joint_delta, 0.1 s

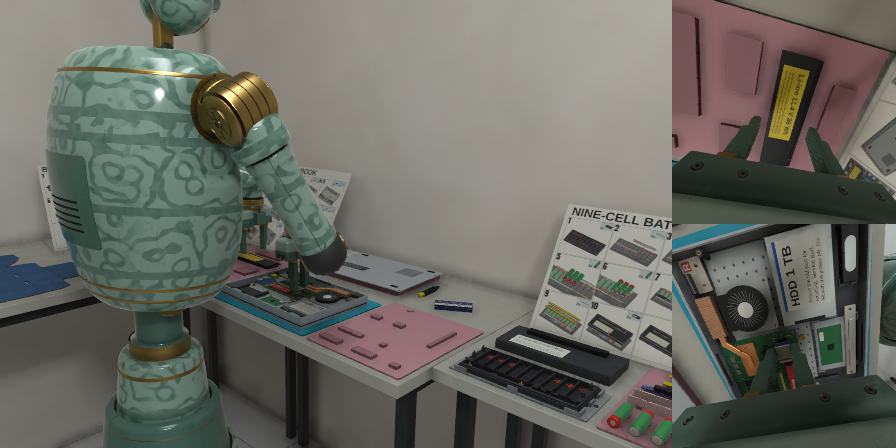R joints 31 13 -57 101 78 -132 20, 352 -48 46, 0 -1 -100, -100 1 0, 21. L joints 65 47 -87 87 94 -83 -23, 469 289 51, 0 0 -100, 100 0 0, 63. Torso joints 398. Base. Camera -538 -1045 506, 70 68 -22, 70 -71 1

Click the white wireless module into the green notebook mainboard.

R499500500497496504498479
